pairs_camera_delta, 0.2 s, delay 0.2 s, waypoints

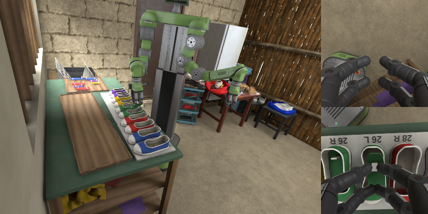R -159 -35 1192, -5 87 49, 46 45 -76, 5, tips 19 -10 146, 18 11 145, -18 5 145, -18 -5 145. L 505 -20 1297, -13 89 44, -10 43 -90, 12, tips 18 15 147, 18 -14 147, -18 -14 147, -18 14 147. Base. Camera 1420, 13 -89 -44

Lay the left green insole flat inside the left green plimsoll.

R: position x=-2 y=+2 z=+2 grip=-5 thumb thumb_x=+0 thumb_y=+14 thumb_z=-7 index index_x=+0 index_y=-19 index_z=-9 middle middle_x=+0 middle_y=-20 middle_z=-11 ring ring_x=+0 ring_y=+20 ring_z=-12 | L: position x=+0 y=+0 z=+0 rotation rx=+0.0 ry=+0.4 rz=+0.1 grip=+1 index index_x=+0 index_y=+0 index_z=+0 middle middle_x=+0 middle_y=+0 middle_z=+0 ring ring_x=+0 ring_y=+0 ring_z=+0 | base forward=+0 left=+0 turn_left=+0.0
